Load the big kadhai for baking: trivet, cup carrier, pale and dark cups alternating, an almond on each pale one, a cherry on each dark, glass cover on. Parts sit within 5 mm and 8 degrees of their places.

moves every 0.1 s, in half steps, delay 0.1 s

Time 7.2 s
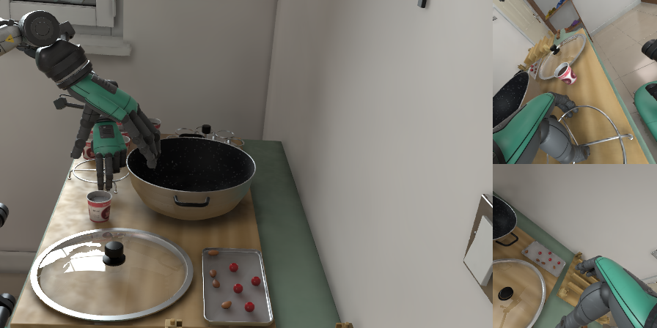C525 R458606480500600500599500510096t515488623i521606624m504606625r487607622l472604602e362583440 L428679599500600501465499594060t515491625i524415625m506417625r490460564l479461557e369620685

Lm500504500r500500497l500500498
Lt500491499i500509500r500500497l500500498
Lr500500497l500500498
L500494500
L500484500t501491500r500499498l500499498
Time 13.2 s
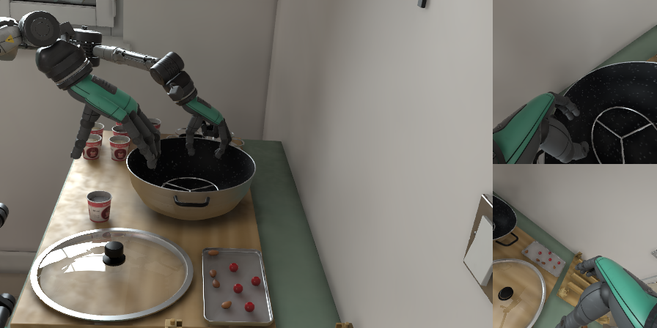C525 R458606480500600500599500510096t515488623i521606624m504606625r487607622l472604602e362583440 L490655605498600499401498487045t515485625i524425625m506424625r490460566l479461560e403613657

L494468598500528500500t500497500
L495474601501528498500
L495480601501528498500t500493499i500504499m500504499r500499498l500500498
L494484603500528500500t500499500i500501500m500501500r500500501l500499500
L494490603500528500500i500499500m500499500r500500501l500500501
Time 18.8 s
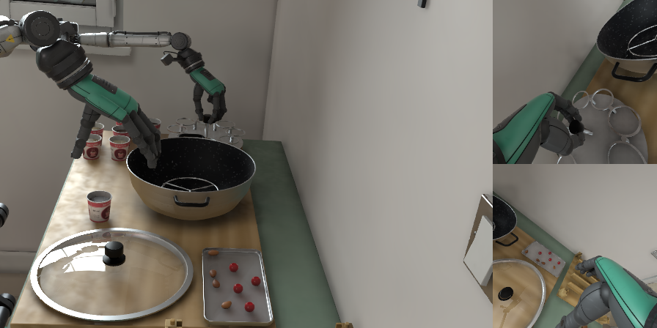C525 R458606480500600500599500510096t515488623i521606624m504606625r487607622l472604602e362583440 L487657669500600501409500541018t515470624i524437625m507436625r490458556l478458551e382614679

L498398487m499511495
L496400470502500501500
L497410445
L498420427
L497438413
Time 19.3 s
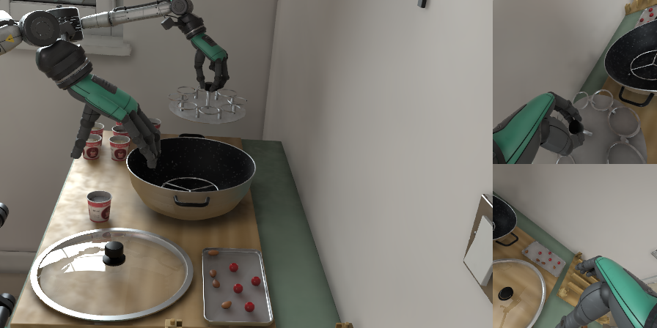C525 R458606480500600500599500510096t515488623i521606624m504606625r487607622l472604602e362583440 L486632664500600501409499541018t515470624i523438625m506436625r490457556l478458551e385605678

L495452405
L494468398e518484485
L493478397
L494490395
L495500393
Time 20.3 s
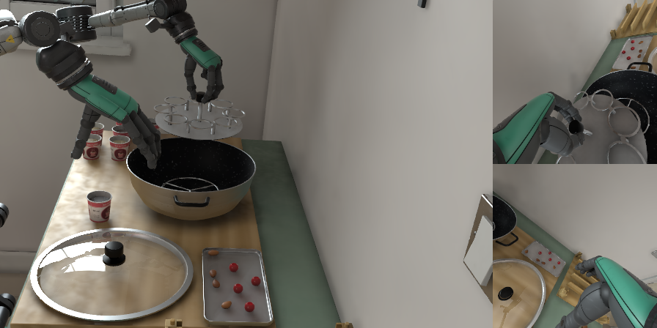C525 R458606480500600500599500510096t515488623i521606624m504606625r487607622l472604602e362583440 L485625610500600501409499541018t515470624i523438625m506436625r490457556l478458551e397602667

L495558421e522520469
L495562437498500499500
L497560452
L497550468
L498538480
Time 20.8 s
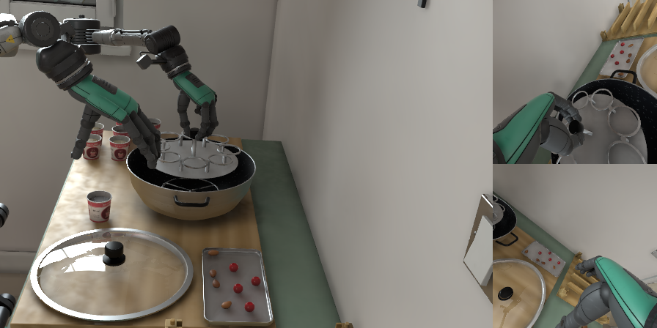C525 R458606480500600500599500510096t515488623i521606624m504606625r487607622l472604602e362583440 L484641590500600501409500541018t515470624i523438625m506436625r490457556l478458551e402608659

L498520492
hold
hold
hold
hold
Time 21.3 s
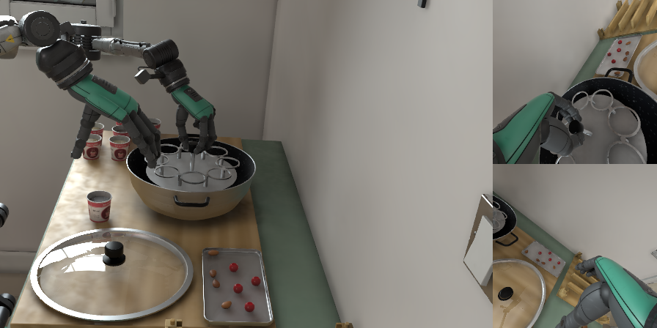C525 R458606480500600500599500510096t515488623i521606624m504606625r487607622l472604602e362583440 L483647588500600500409500541018t515470624i523438625m506436625r490457556l478458551e403610658

L498514499500502500500
L498530499498504499500
L497540501
L499540502498502499500t501484495i499508497m500508496
L497536501t500495499i500503499m500503499
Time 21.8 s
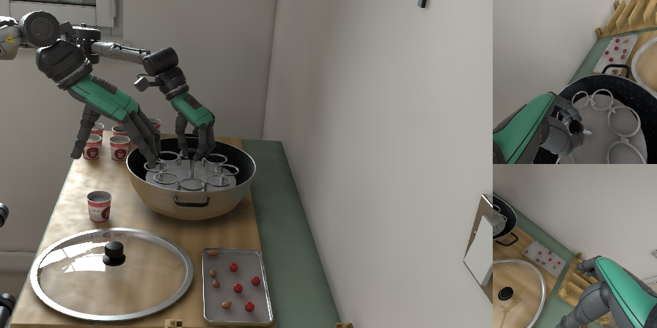C525 R458606480500600500599500510096t515488623i521606624m504606625r487607622l472604602e362583440 L483652588500600500410500543018t515470624i523438625m506436625r490457556l478458551e402613659

L498524499t500501500i500499500m500499500
L498510499t500501500i500498500m500499500
L500502500t500501500i500498500m500498500
Lt500502500i500497500m500498500
Lt500505500i500494500m500494500r500501501l500501501
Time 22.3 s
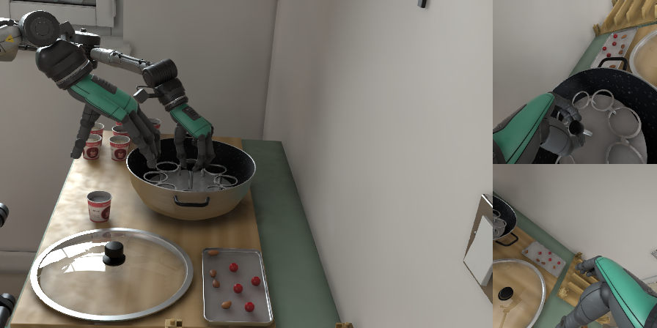C525 R458606480500600500599500510096t515488623i521606624m504606625r487607622l472604602e362583440 L483658588501600499410501544022t515472625i524436625m506434625r490457556l478458551e401616659

Lt500507500i500493500m500494500r500502504l500500503
Lt500505500r500501503l500502505
Lr500501506l500501503
L500496500r500501505l501502504
L500480500r500501505e502484501
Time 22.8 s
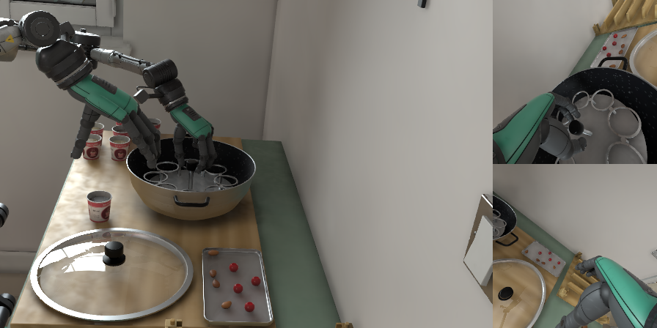C525 R458606480500600500599500510096t515488623i521606624m504606625r487607622l472604602e362583440 L483659588500600499410501544036t514479625i524428625m506428625r490459561l478460555e401616659

L497460501t501502500i500498500m501498500r500500502l501501503
L491442508t501507500i500492500m501492500r500500502
L479438520t500513500i500487500m500487500
L459450543501502498500i500489500m500489500l500500501
L438470564t500507500
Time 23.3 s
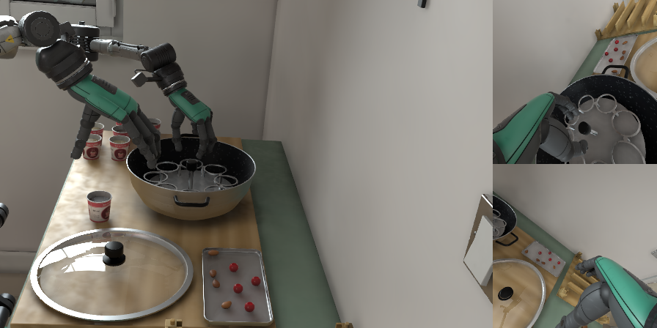C525 R458606480500600500599500510096t515488623i521606624m504606625r487607622l472604602e362583440 L481648590501600499410501544050t515485625i524420625m507420625r490460566l479461559e400611661

L427488575502502501500
L423502578501504503500i500499500
L423512578e413494570
L424520576
L426526577502504501500
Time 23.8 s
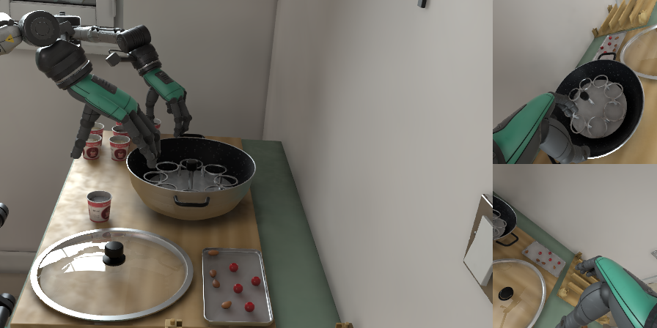C525 R458606480500600500599500510096t515488623i521606624m504606625r487607622l472604602e362583440 L463645608501600499411501546064t515492625i524414625m506414625r490460566l479461560e382610680

L424530576
L426530577
L428532574501502503500
L430534570501504503500
L434534566
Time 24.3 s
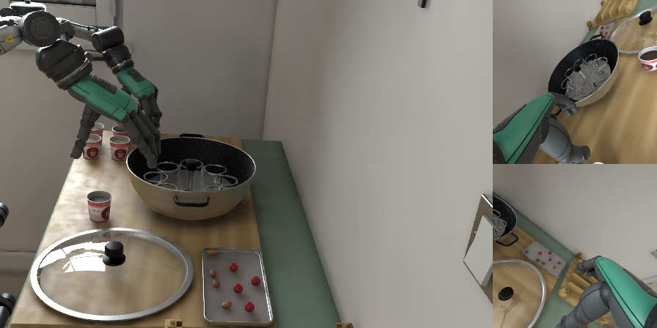C525 R458606480500600500599500510096t515488623i521606624m504606625r487607622l472604602e362583440 L443652629501600500412501548064t515493625i524414625m506414625r490460566l479461560e354606692

L448530553
L462524538
L480514519
L494504506
hold
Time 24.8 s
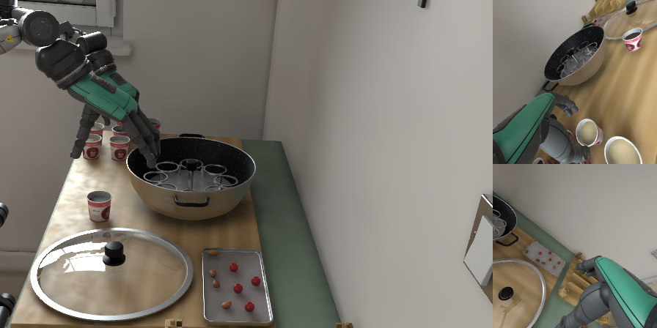C525 R458606480500600500599500510096t515488623i521606624m504606625r487607622l472604602e362583440 L430659641501600500413501548064t515493625i524414625m506414625r490460566l479461560e336601693

hold
L502514501500502500500
L502530501
L500540500
L500542500t500498500i500503500m500503500
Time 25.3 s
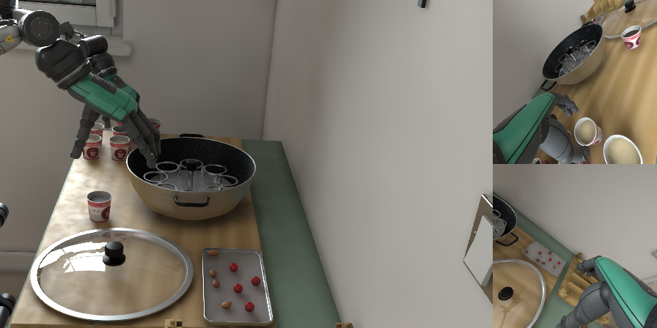C525 R458606480500600500599500510096t515488623i521606624m504606625r487607622l472604602e362583440 L431662641501600500413500549064t515493625i524414625m506414625r490460566l479461560e337601694

L499536502t500493500i500509500m500508500
L499526502t500489500i500512500m500512500
L500514500t500489500i500512500m500512500
Lt500494500i500505500m500512500
Lt500498500i499500500m500499500r500500499l500500499
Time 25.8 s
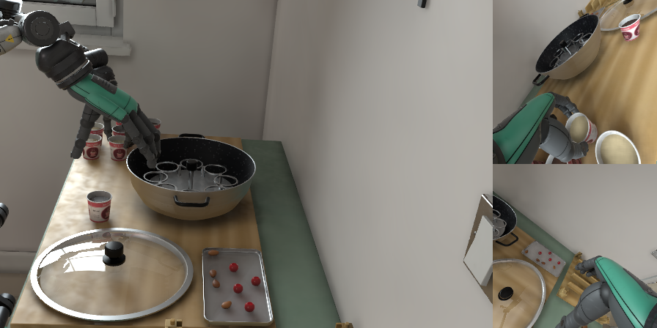C525 R458606480500600500599500510096t515488623i521606624m504606625r487607622l472604602e362583440 L431670641500600500413500549046t515486625i524424626m506424626r490460566l479461560e338603694

Lt501497499i499500499m500498499r500500497l500499498
L498498499t501496499l501500497
L500488500t501494499i500504500m500503499r500500497l501500497
L502472497l500499498
L506454490
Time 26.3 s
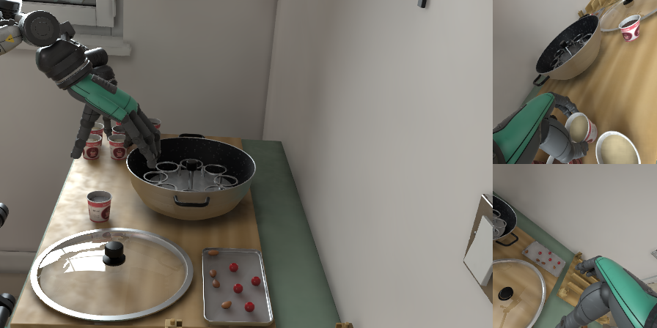C525 R458606480500600500599500510096t515488623i521606624m504606625r487607622l472604602e362583440 L431669641500600500413500549046t515485624i524423625m506424625r490460563l479461556e338602694

L512438479t500495500r500499498l500499499
L521426464499500502500
L529424450
L535428439
L540436431e585512489
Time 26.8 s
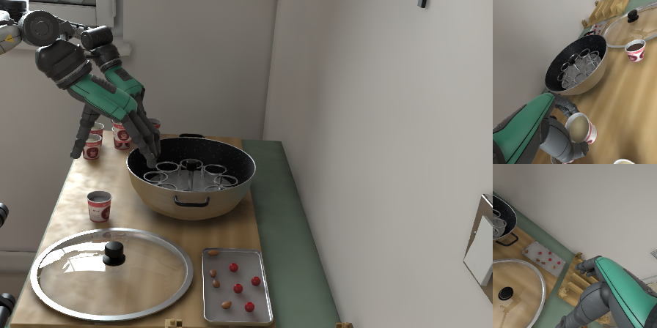C525 R458606480500600500599500510096t515488623i521606624m504606625r487607622l472604602e362583440 L436652632500600500413500549046t515485625i524424626m506425625r490459561l479460555e345604693

L544448424
L546458420
L548468417
L550478413
L549490411e594504448
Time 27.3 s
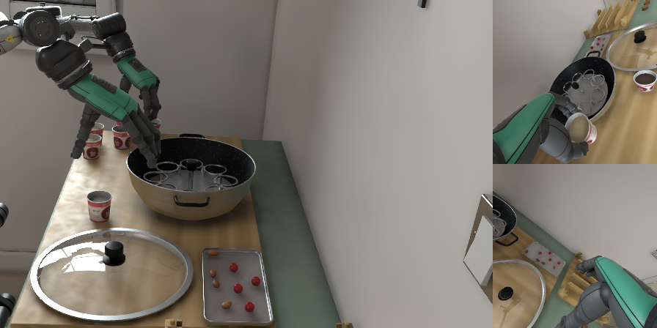C525 R458606480500600500599500510096t515488623i521606624m504606625r487607622l472604602e362583440 L448640611499600500413499549046t515485625i524424626m506425625r490459561l479460555e370607687

L548502412500498500500e586502443
L547514419e575506442
L542524427
L529532445
L519530463
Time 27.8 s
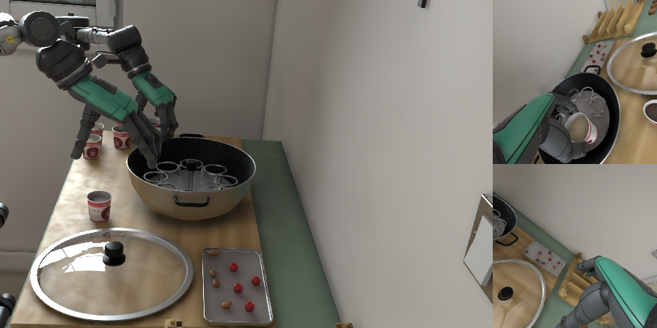C525 R458606480500600500599500510096t515488623i521606624m504606625r487607622l472604602e362583440 L460643589498600501413498549046t515485625i524424626m506425625r490459561l479460555e392609672

L510520483
hold
hold
hold
L500514500
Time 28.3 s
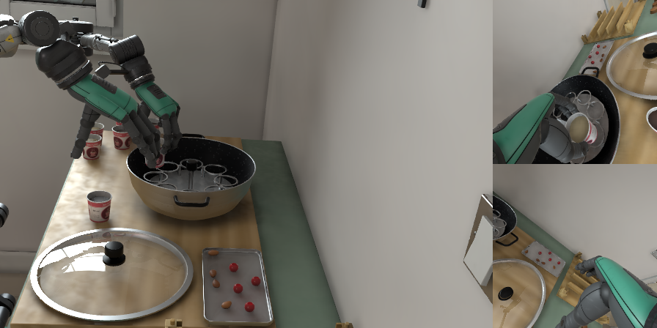C525 R458606480500600500599500510096t515488623i521606624m504606625r487607622l472604602e362583440 L462647586499600500413499549046t515485625i524424626m506425625r490459561l479460555e395611668

L502528501498500499500
L501540503
L499544502497500501500
L500544500
L500538500t500496500i500502500m500501500
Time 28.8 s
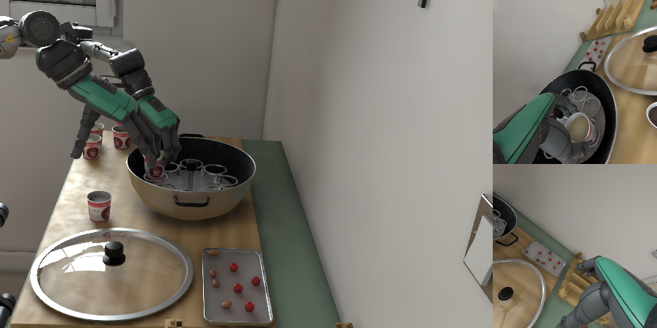C525 R458606480500600500599500510096t515488623i521606624m504606625r487607622l472604602e362583440 L463656586499600499413499549046t515485625i524424626m506425625r490459561l479460555e394614669

L500528500t500499500i500501500
L500520500t500501500i500499500m500499500
L500512500t500501500i500499500m500499500
Lt500502500i500498500m500498500
Lt500503500i500497500m500497500
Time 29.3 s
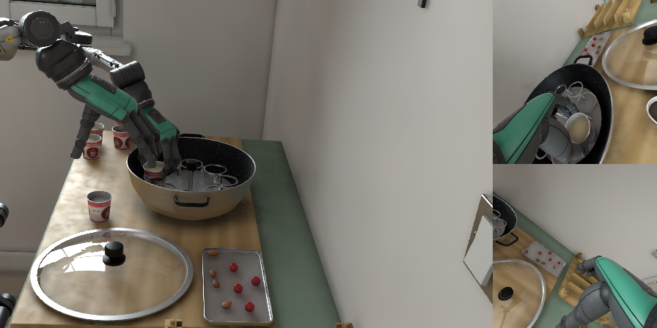C525 R458606480500600500599500510096t515488623i521606624m504606625r487607622l472604602e362583440 L463662586499600499413500549049t515487625i524423626m506424625r490459561l479460555e393618669

Lt500505500i500493500m500493500r500500501l500500501
Li500493500m500492500r500500502l500500502
Lr500501503
L498498499r500501503l500500502
L495482497
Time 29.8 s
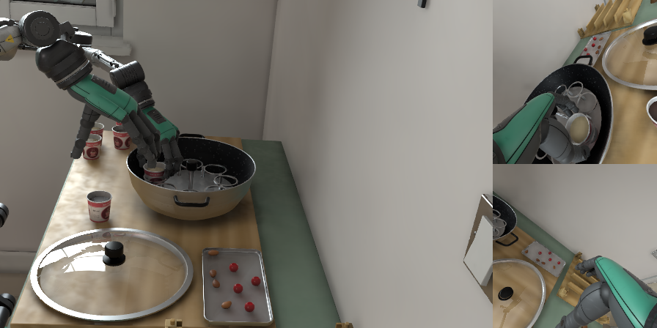C525 R458606480500600500599500510096t515488623i521606624m504606625r487607622l472604602e362583440 L463662586499600499413500549062t515492625i524415626m506415625r491460563l479460557e393618669

L491464492i500499500m500499500r500500502e505480499
L479446481l500501502
L464436466502498501500
L447444448502496501500
L435458440501494498500
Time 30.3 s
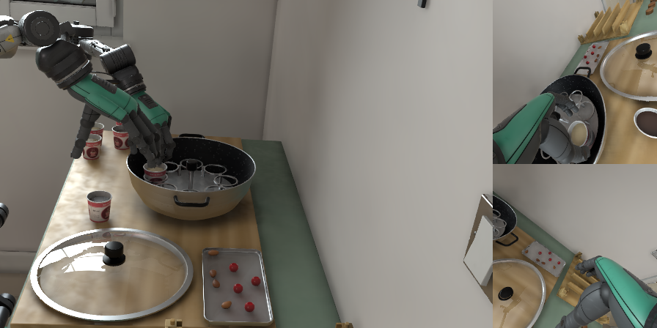C525 R458606480500600500599500510096t515488623i521606624m504606625r487607622l472604602e362583440 L457650581499600499412499548063t515492625i524414626m507414625r491460566l478461559e395613668

L430486434501494498500
L430512434502494501500e526502462
L435540440502496501500e524512463
L447552451500496500500
L464554466500496500500
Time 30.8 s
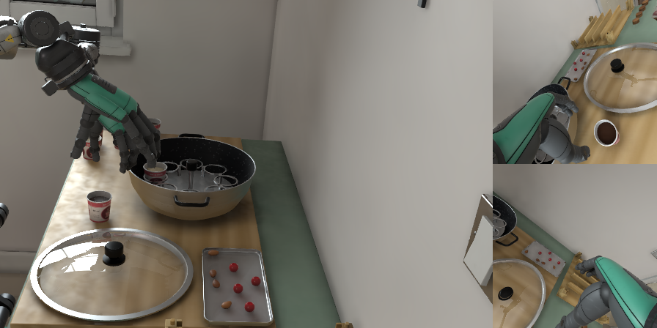C525 R458606480500600500599500510096t515488623i521606624m504606625r487607622l472604602e362583440 L439652564500600500410500543064t515492625i524414626m507414625r491460566l478461560e401613659

L478542478
L487526490
hold
hold
hold
L502514501
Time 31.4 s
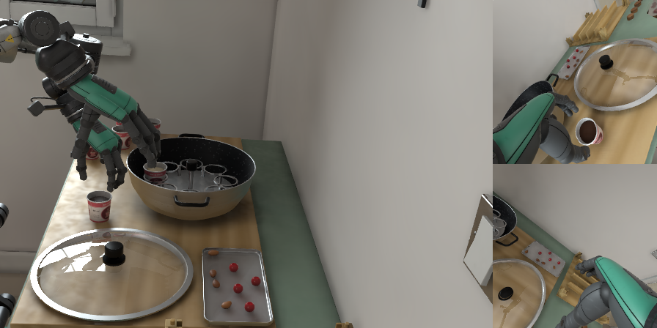C525 R458606480500600500599500510096t515488623i521606624m504606625r487607622l472604602e362583440 L435660560500600501409500542064t515492625i524414626m507414625r491460566l478461560e403618655

L503528499500498500500
L500538500
L500540500t500499500i500501500m500503500
L500536500t500493500i500507500m500509500
L500526500t500489500i500510500m500512500
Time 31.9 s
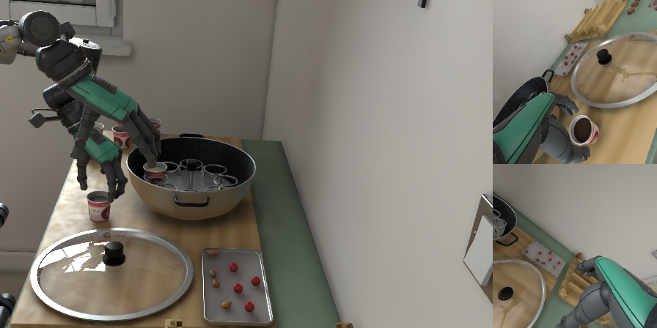C525 R458606480500600500599500510096t515488623i521606624m504606625r487607622l472604602e362583440 L435667560500600501409499542063t515492625i524414626m507414625r491460566l478461560e402621655

L500514500t500490500i500511500m500512500
Lt500495500i500512500m500505500
Lt500501499i500504499m500501499
Lt500497499i499501499m500502499r500500499l501500499
L500498500t501495499r500500497l501500498
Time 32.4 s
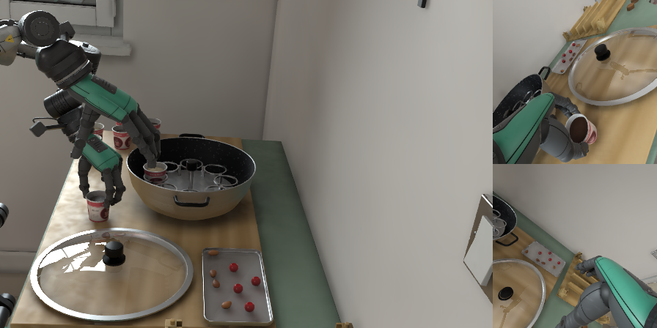C525 R458606480500600500599500510096t515488623i521606624m504606625r487607622l472604602e362583440 L435671560500600501409500542047t515487625i525426626m507425626r491460566l478461560e401623655

L500486500t501493500i499501500m500503500l501500497e504486500
L500468500i500502500r500500497
L503444502
L510424503500498500500t500496500r499499498l500499498
L519408507
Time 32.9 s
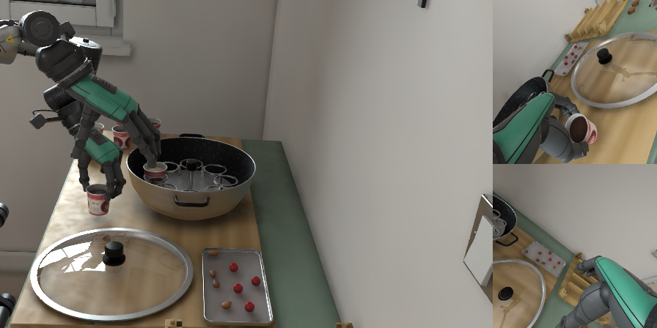C525 R458606480500600500599500510096t515488623i521606624m504606625r487607622l472604602e362583440 L436664560500600501409500541047t515486625i524425626m507424626r491460562l479461556e402620655

L531402511500496500500
L546406517500494500500e508450498
L561418522500494500500
L579444527500496500500
L590476531500496500500
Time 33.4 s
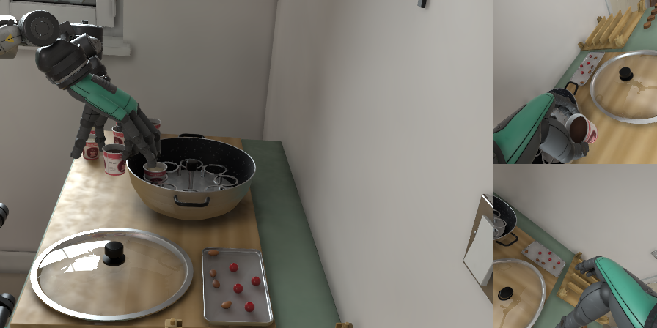C525 R458606480500600500599500510096t515488623i521606624m504606625r487607622l472604602e362583440 L446640563500600500407500538047t515486625i524425626m507425626r490459561l479460555e404608655

L592512532500494500500
L582538529
L559546522501496498500
L538540515
L517524507
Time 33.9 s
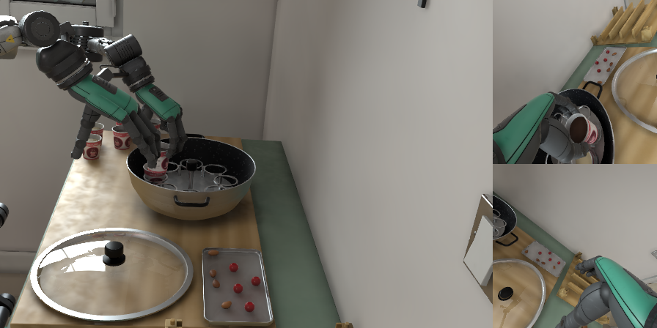C525 R458606480500600500599500510096t515488623i521606624m504606625r487607622l472604602e362583440 L467643571499600501406499534047t515486625i524425626m507425626r490459561l479460555e405610654

Le500496504
L500500500
hold
L500500500
L501512498
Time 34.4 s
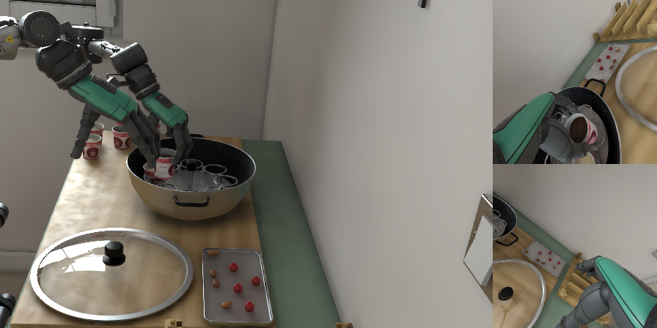C525 R458606480500600500599500510096t515488623i521606624m504606625r487607622l472604602e362583440 L470647572500600501406500534047t515486625i524425626m507425626r490459561l479460555e405610654

L501528498
L501540498498500499500
L501546498
L500544500t499495500m500503499
L500538500t499496500m500502499
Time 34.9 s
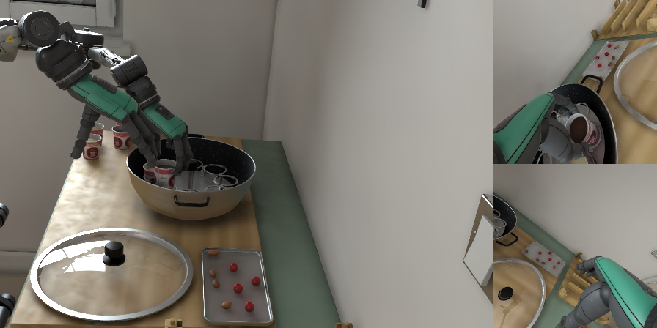C525 R458606480500600500599500510096t515488623i521606624m504606625r487607622l472604602e362583440 L470654572501600500406500534047t515486625i524425626m507425626r490459561l479460555e404614654

L500528500t500499500i500501500m500501500
L498520499t501500500i500499500m500499500
L499510502t501501500i500498500m500499500
L499504502t500502500i500498500m500498500
Lt500503500i500497500m500497500
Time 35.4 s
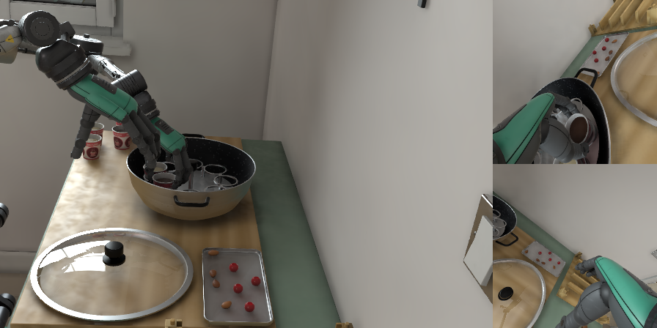C525 R458606480500600500599500510096t515488623i521606624m504606625r487607622l472604602e362583440 L470662572501600500406500534049t515487625i524424626m507423626r490459561l479460555e404618654

Lt500506500i500493500m500493500r500500501l500500501
Li500492500m500492500r500500502l500500502
Lt500501500r500501503
L500496500r500501503l500500502
L500482504r500500502
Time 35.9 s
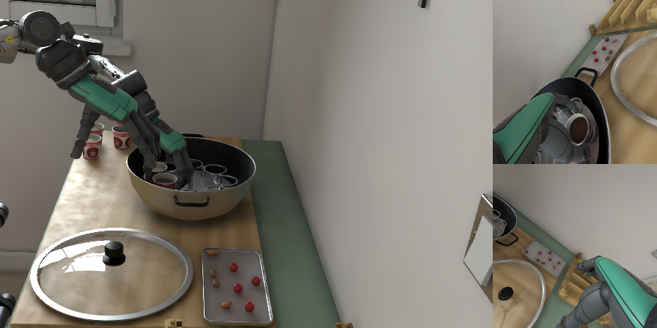C525 R458606480500600500599500510096t515488623i521606624m504606625r487607622l472604602e362583440 L470662572501600500406500534063t515493625i524415626m507415626r490460563l478460557e404618654

L497464512t500500499i499499500r500500502
L492446530500502500500l500501501
L485438549499506502500t500501500e480468542
L481444572499508502500m500500499
L477458588502510501500l501500501
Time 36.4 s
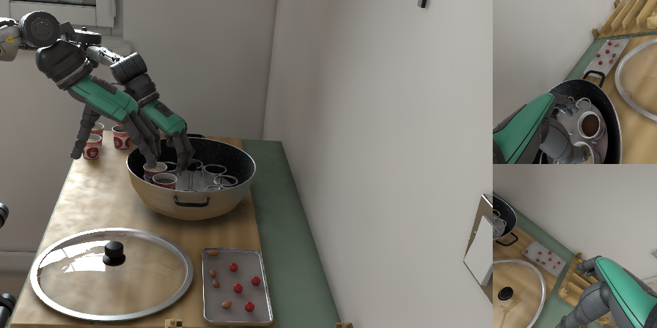C525 R458606480500600500599500510096t515488623i521606624m504606625r487607622l472604602e362583440 L469652578500600500406500535063t515492624i523414626m507414626r490460566l478460559e401613659

L475476596502512501500
L475490599500512500500l501500501
L474500601499512502500
L474506601501514503500e425490558
L474514601502514501500
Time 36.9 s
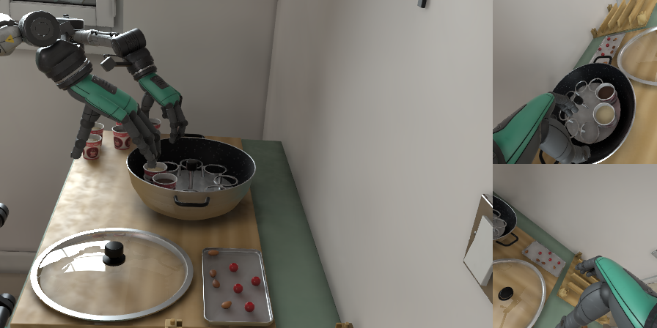C525 R458606480500600500599500510096t515488623i521606624m504606625r487607622l472604602e362583440 L462646603500600500411500545064t515493625i523414626m507414625r490460566l479460560e385611678

L474516601500512500500
L474522601499512502500
L475524599501514503500
L476526597502512501500
L476528594500512500500
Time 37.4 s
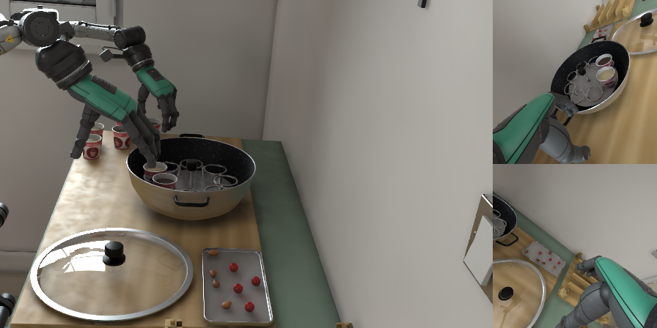C525 R458606480500600500599500510096t515488623i521606624m504606625r487607622l472604602e362583440 L455650630499600500417500555064t515493625i523414626m507414625r490460566l479461560e365609689

L477530593500510500500
L478530586500510500500
L483526569502508501500
L487518550
L492510526500502500500
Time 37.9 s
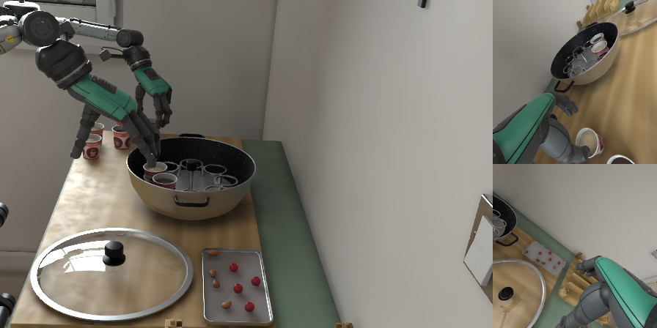C525 R458606480500600500599500510096t515488623i521606624m504606625r487607622l472604602e362583440 L449658653500600500422500563064t515493625i523414626m507414625r490460566l479461560e352607692

hold
L500500500
hold
L500502500
L500514500
L500528500502500501500
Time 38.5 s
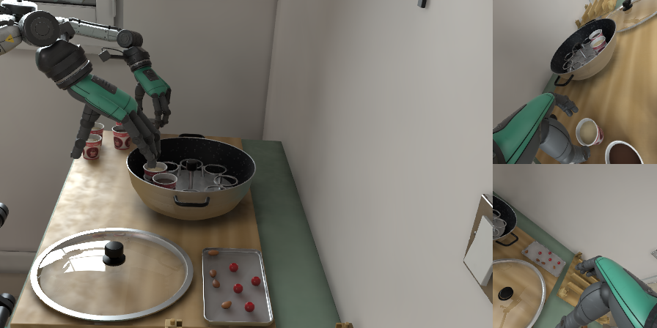C525 R458606480500600500599500510096t515488623i521606624m504606625r487607622l472604602e362583440 L448660657500600500423500563064t515493625i523414626m507414625r490460566l479461560e350607693

L500538500
L500542500t500498500i500501500m500503501
L500536500t500493500i500507500m500508501
L498526499t500489500i500510500m500512500
L500512500t500489500i500511500m500513500
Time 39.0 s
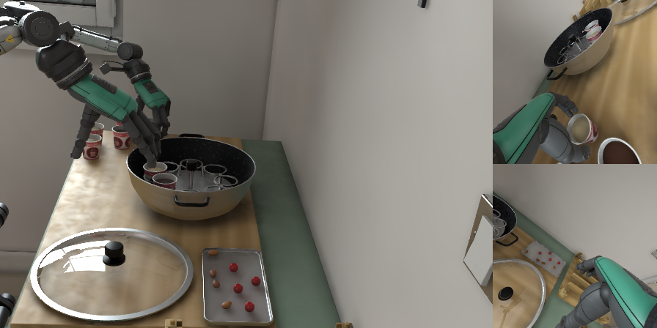C525 R458606480500600500599500510096t515488623i521606624m504606625r487607622l472604602e362583440 L448669657499600501423499563059t515490625i523416626m507418626r490460566l479461560e351609692

Lt500494500i500512500
Lt500500499i500501499m500502499
Lt500496499i500500499m500502498r500499499l500500499
Lr500500497l500500497
L500500500t500494500i500502500
